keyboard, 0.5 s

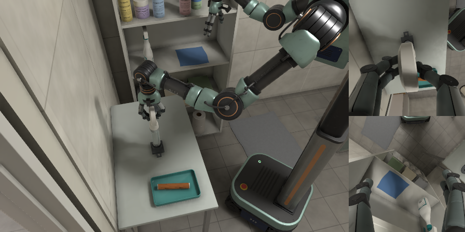R 186 737 1291, 0 100 0, -60 0 -80, 126, tips 0 -75 146, 12 74 147, -12 74 147. L -128 832 749, -1 100 0, 100 1 -2, 20, tips 0 22 145, 12 -17 148, -12 -13 147. Base. Camera 1069, -3 74 67, 100 4 0

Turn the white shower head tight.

L> a1 r37 z13 thumb 0 11 0 index 0 -15 -1 middle 0 -14 0
